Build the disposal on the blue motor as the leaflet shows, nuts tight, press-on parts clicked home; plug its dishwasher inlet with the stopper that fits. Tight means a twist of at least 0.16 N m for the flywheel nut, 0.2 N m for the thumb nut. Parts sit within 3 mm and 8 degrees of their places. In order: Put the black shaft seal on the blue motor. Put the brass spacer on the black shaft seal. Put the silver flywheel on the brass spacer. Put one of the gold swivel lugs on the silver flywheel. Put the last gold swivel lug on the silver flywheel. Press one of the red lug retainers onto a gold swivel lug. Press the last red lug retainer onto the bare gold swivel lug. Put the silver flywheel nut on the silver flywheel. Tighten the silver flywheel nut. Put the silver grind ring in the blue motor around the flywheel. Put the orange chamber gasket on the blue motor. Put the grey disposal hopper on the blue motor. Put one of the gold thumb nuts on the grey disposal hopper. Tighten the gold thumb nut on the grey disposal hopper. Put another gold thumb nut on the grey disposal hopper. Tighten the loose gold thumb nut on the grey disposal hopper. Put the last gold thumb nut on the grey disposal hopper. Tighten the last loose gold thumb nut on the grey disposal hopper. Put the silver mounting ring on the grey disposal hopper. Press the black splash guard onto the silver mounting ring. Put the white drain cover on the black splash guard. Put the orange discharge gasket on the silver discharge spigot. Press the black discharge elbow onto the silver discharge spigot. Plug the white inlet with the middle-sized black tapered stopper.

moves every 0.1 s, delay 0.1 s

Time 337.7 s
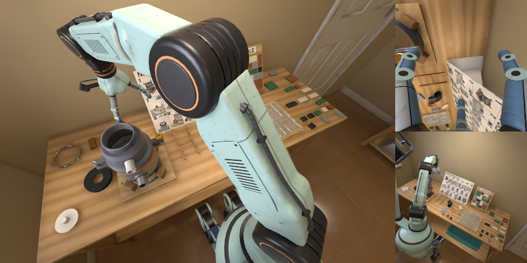C557 R431606357501599515514485598142t500412644i571541647m429541646e499531297

R501501506t500505502
Rt500505502
Rt500503502
R504500500500498500500t500507501i495497500m506496500
R524502497499492503500t500513501i490494500m511493500
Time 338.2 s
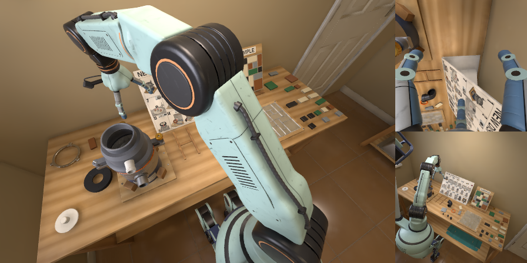C557 R432606361501599514509486599142t500417646i571541647m429541646e499533299

R547504494498486505500t500512500i490494500m510494500
R559504492497484507500t500510500i491495500m510494500
R559506492497483507500t500506500i490495500m510494500
R557510492498483507500t500505500i490495500m510494500
R557513492498483507500t500505500i491495500m510494500
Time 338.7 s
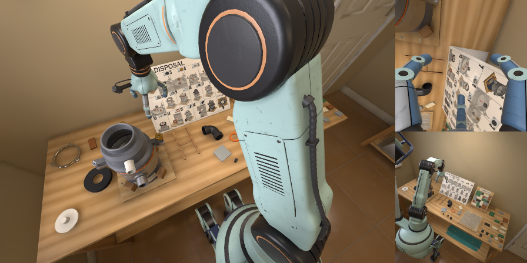C557 R454608357489599509486489598116t500433647i557533647m444532647e517518292

R557517493499483507500t500506500i491494500m510494500
R556520493500483507500t500508500i491494500m510494500
R555521493500483507500t500508500i490494500m510494500
R552520493501484506500t500509500i490494500m510494500
R532513496501490504500t500509500i490494500m510494500
